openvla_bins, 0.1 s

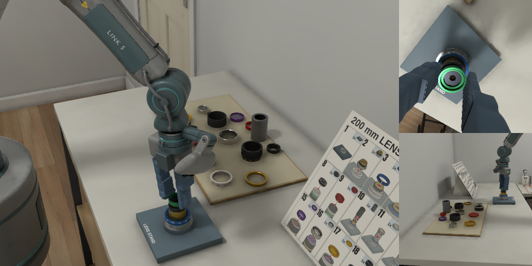R -34 142 1010, 9 88 47, 75 25 -61, 36. Base. Camera 757, 0 -85 -53

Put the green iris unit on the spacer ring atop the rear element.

128 130 129 128 128 128 67 128 128 128
